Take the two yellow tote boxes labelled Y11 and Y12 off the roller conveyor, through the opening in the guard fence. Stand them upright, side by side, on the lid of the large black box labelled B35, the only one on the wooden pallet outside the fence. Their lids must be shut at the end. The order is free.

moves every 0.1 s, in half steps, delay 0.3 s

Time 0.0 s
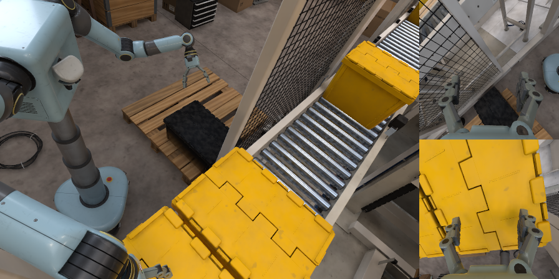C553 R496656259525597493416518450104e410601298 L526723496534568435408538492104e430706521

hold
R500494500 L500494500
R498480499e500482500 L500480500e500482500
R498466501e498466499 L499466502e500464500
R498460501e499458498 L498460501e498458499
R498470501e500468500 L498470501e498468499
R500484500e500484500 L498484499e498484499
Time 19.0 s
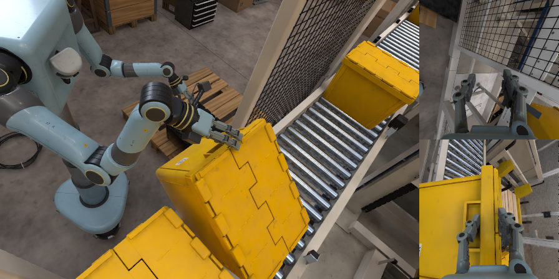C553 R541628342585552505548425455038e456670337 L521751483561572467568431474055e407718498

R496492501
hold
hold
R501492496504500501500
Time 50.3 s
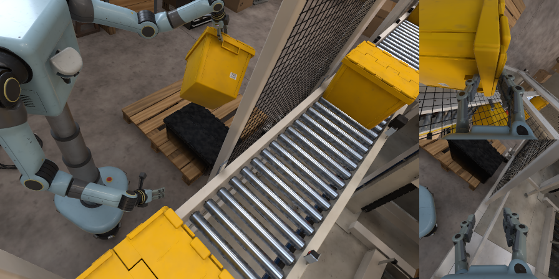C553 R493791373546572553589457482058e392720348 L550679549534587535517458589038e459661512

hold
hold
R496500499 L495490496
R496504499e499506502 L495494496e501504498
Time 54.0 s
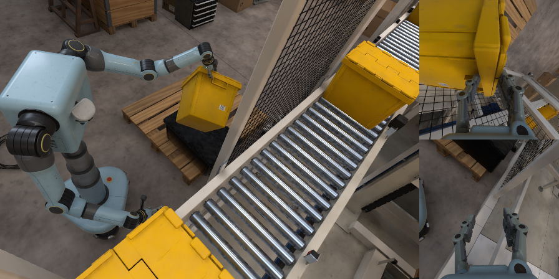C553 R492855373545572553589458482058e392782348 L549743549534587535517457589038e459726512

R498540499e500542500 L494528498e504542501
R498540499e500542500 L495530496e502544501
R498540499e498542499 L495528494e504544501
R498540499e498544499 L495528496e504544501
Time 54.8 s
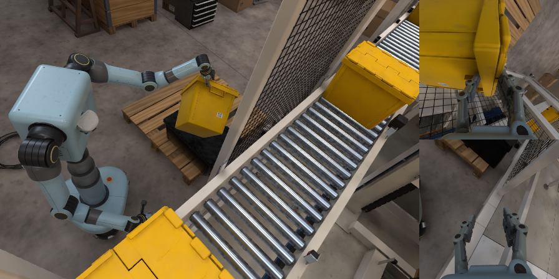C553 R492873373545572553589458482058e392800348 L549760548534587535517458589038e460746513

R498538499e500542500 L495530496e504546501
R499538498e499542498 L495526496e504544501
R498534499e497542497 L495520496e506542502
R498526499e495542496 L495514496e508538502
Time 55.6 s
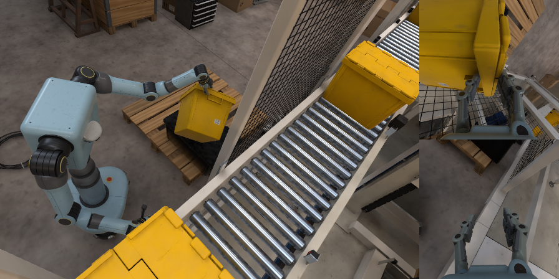C553 R492889373545572553589458482058e391818347 L549777548534587535517457589038e462765513

hold
L496492499
L501492498
L508496500
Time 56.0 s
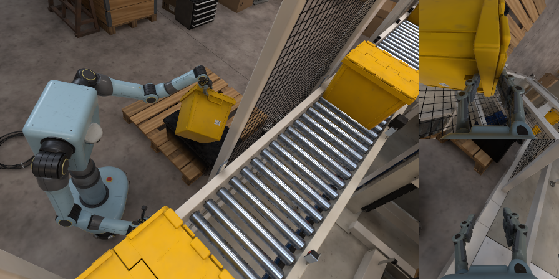C553 R492891373545572553589457482058e391821347 L550778549535587535516457589038e462769514

L512500502
L516506503502500501500
L520508504
L522508504
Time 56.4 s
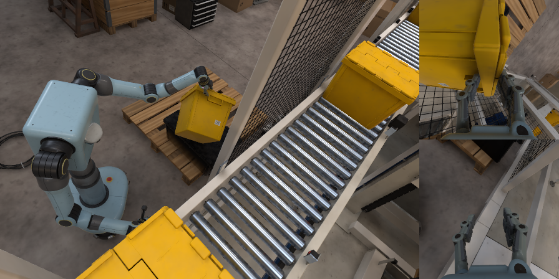C553 R492891373545572553589457482058e391821347 L551779549534587535517457589038e462767514

L520504504
L518504503
L513500504500500500500
L508496500
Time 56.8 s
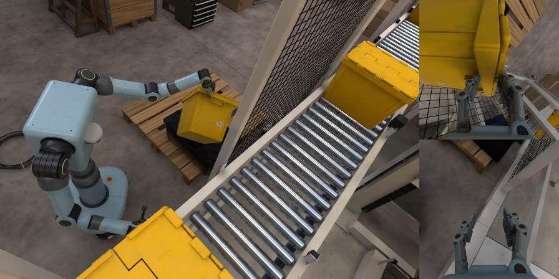C553 R492891373545572553589457482058e391821347 L556784551533587536517457589038e464763512

L502492499
L501488498
hold
L496486499502500501500
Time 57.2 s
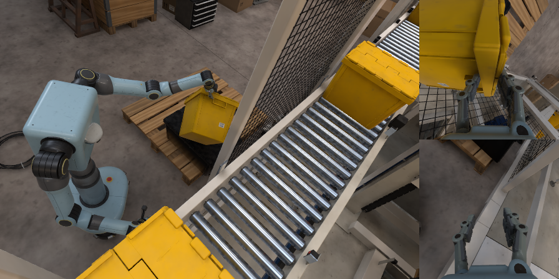C553 R492891373545572553589457482058e391821347 L560787552533587536517457589038e466759512

hold
L495486496
hold
hold
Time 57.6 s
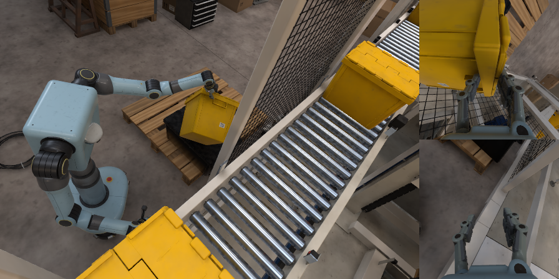C553 R492891373545572553589458482058e391821347 L560787552533587536517457589038e466757512

hold
hold
L496488499
L498488499
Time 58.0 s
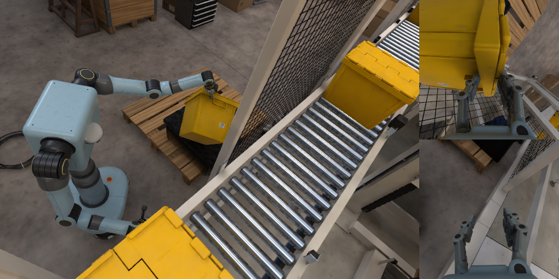C553 R492891373545572553589458482058e391821347 L560787552533587536517457589038e466757512

hold
hold
hold
hold
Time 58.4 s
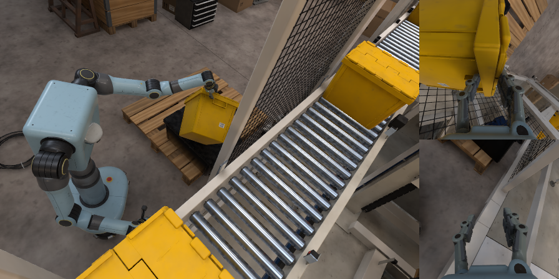C553 R492891373545572553589458482058e391821347 L560788552533587536517457589038e466757512

hold
L497490497
L497492497
L495494496
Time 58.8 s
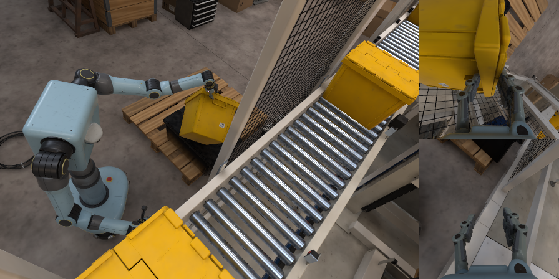C553 R492891373545572553589458482058e391821347 L560788552533587536517457589038e466757512

L495494496
L495494496
L497494497
L497494497
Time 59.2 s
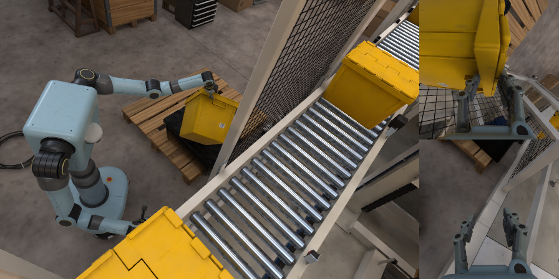C553 R492891373545572553589458482058e391821347 L560789552533587536517457589038e466758512

L497494497
L496494499
L494494498
L495494496
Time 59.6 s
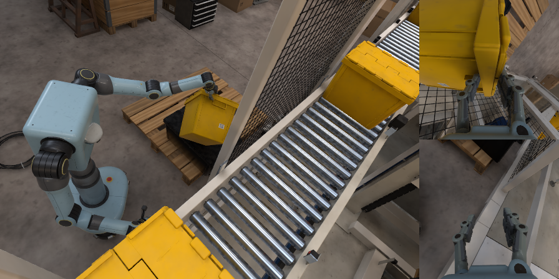C553 R492891373545572553589458482058e391821347 L560790552533587536517457589038e466758512

L497494497
L497494497
L497494497
L497494497
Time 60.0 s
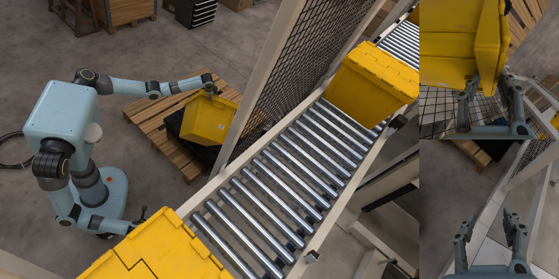C553 R492891373545572553589458482058e391821347 L560792552533587536517457589038e466760512

L495486496
L497486497
hold
hold
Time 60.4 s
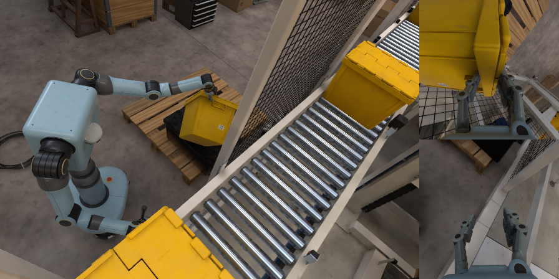C553 R492891373545572553589457482058e391821347 L560793552533587536517457589038e465760512

hold
hold
L494488498501502498500
L490488499501504498500
L485488500501506496500
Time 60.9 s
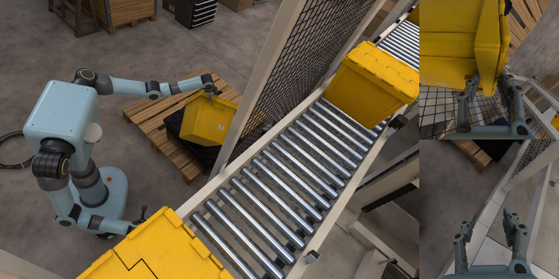C553 R492891373545572553589458482058e391821347 L560793552533587536517457589038e466760512

L481490501502508494500
L475492501502512492500
L469492499503514490500
L465494500503514490500
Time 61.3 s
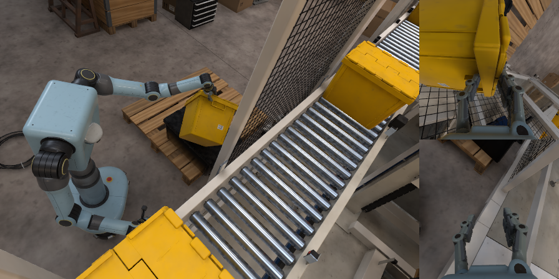C553 R492891373545572553589458482058e391821347 L559793552535587534520457588038e464764513

L465494500503514489500
L462496501503514489500
L462496501503516489500
L461498503503516489500
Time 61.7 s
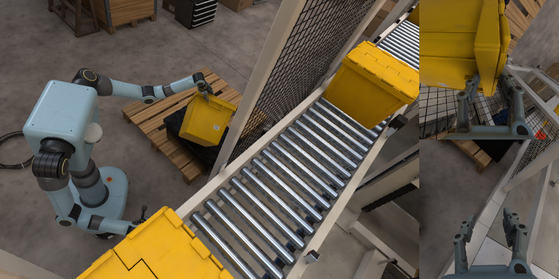C553 R492891373545572553589458482058e391821347 L554794553544584531526455585038e456776518

L463498504503516490500
L461498503503516489500
L461500503503516489500
L460500503503514489500
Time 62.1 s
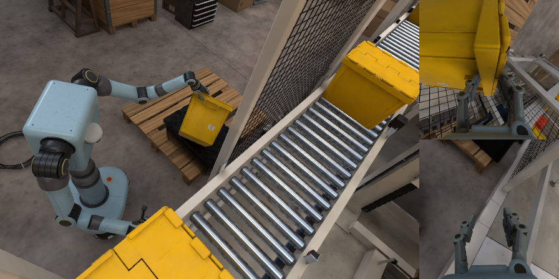C553 R492891373545572553589458482058e391821347 L546795553554580526532451581038e445787525

L460502503503514489500
L458504500505514489500
L457506496507516490500
L454506486508514488500
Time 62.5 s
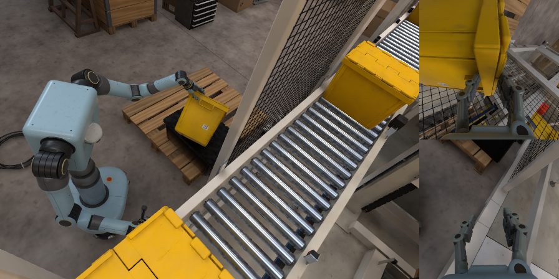C553 R492891373545572553589458482058e391821347 L539797554563574521537447576038e433792535

L453504476510512488500
L458504467512512489500
L463502462515512492500
L470502462514514494500
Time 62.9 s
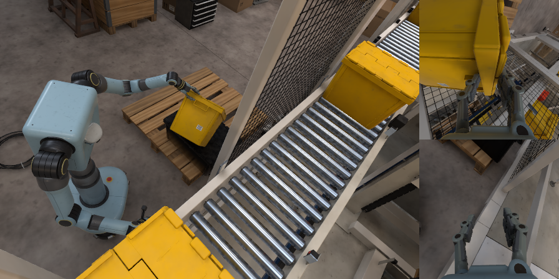C553 R492891373545572553589457482058e391821347 L530799554572567517539440570038e417794544

L472502467512514493500
L471504471512514493500
L469506472512512493500
L470506474510512495500
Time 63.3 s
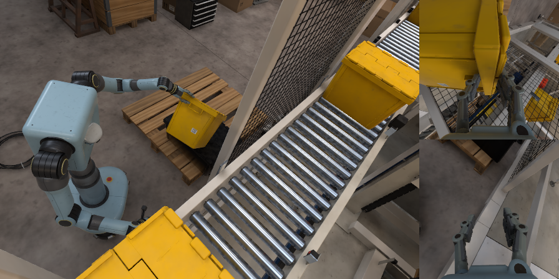C553 R492891372545572553589457482058e391821347 L523801546578560517539431561037e405796548

L475506480509510497500
L481504486507508498500
L486502490504506499500
L492498493
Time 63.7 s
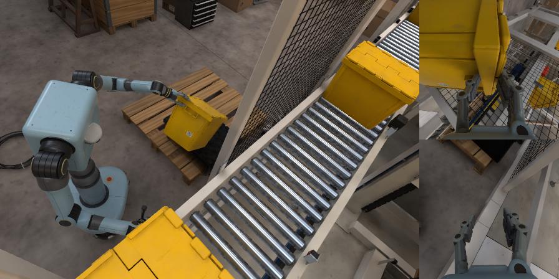C553 R492891373545572553589457482058e391821347 L517803540583554515540424551037e395795550

L495498496502502501500
L498496499501502502500
hold
hold
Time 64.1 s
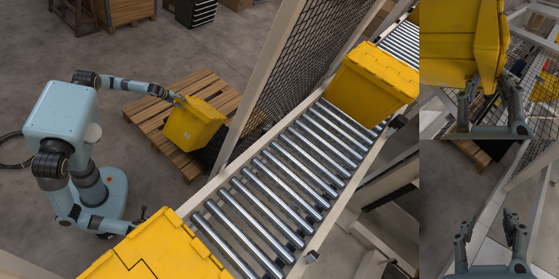C553 R492891372545572553589457482058e391821347 L514804538585551514540421547037e391795551

L493498496504504499500
L485502494507508498500
L479504492507510496500
L474506488510510495500
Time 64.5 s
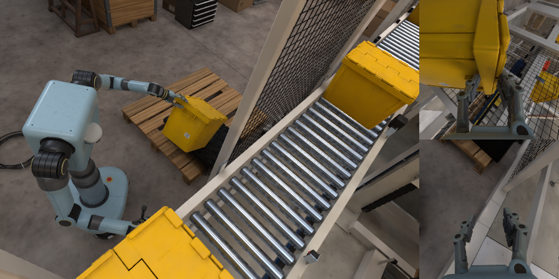C553 R492891373545572553589457482058e391821347 L514804538585551513540422548037e392795551

L467510486511512493500
L460514486514516489500
L456518485514516489500
L451524481514514489500
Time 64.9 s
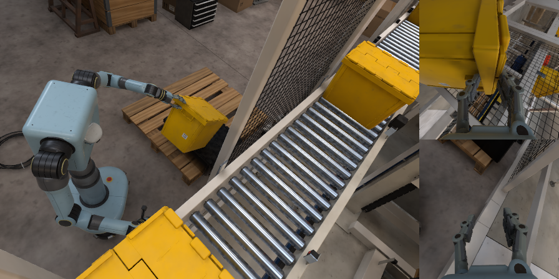C553 R492891373545572553589457482058e391821347 L511806536587548511540418542037e386791555

L446528471514512488500
L442534464514508488500
L442538462514504488500
L444540464514504488500
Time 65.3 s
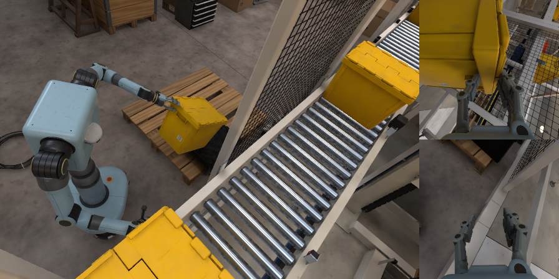C553 R492891373545572553589457482058e391821347 L502811533592539506535411530038e375783560

L447540469514504488500
L450540472512504489500
L456536479511502491500
L463532483509502492500
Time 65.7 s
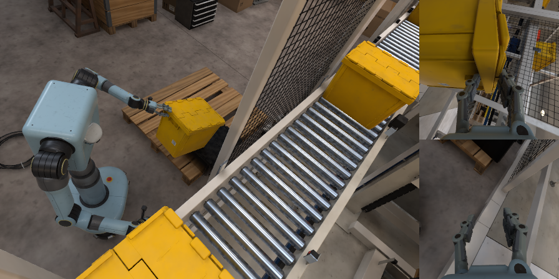C553 R492891372545572553589457482058e391821347 L490819525596527504526405519038e361791550

L470528487508502494500
L474524490506502493500
L477522493506500495500
L478520496506500495500
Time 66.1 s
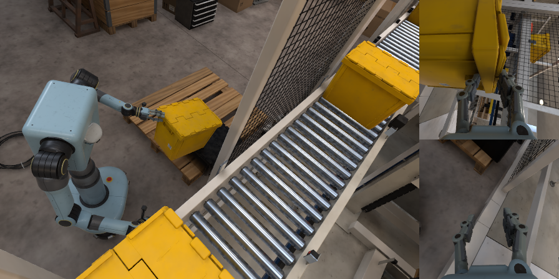C553 R492891372545572553589457482058e391821347 L481828520598518503518402510038e349798536

L480520496506500495500
L480520496506502495500
L483522495506502495500
L483522495506500495500
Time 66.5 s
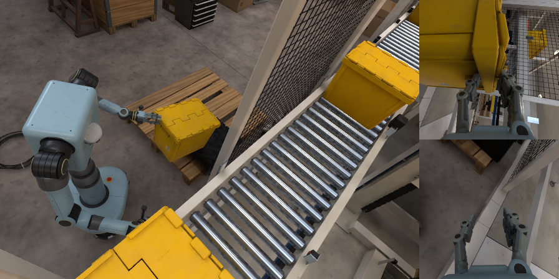C553 R492891372545572553589457482058e391821347 L476833517599513503513401506038e345800529

L484522497506500495500
L487518496503500497500
L490516497503500497500
L494512498502500499500
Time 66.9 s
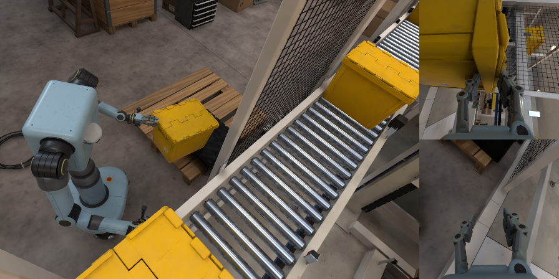C553 R492891373545572553589457482058e391821347 L472837516600509501508400502038e342801524

L502506501
L510500503
L515498506
L515498506
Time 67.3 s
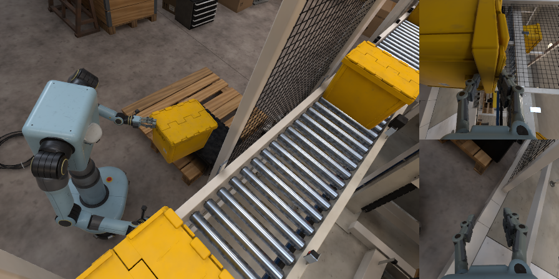C553 R492891372545572553589457482058e391821347 L470841515600505501505400500038e341803521

L510498503
hold
hold
hold
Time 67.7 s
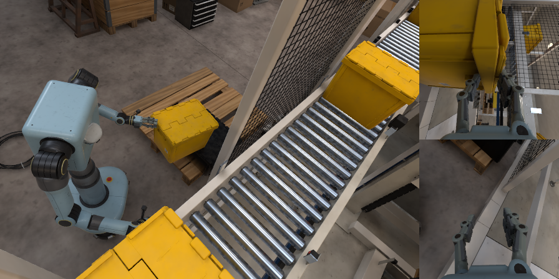C553 R492891372545572553589457482058e391821347 L472841516600506501506400500038e343804521

hold
L501500498
L502502499
hold
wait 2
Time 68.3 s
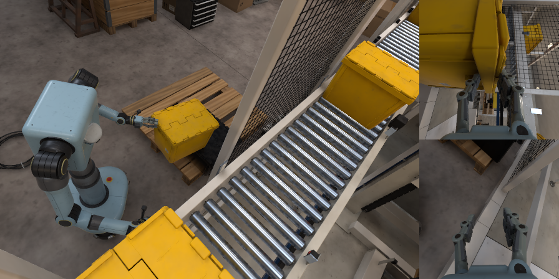C553 R492891373545572553589457482058e391821347 L473841516600506501506400500038e343804521

L508500502
L517500505
L527498508
L534498510
L542498513500500500500
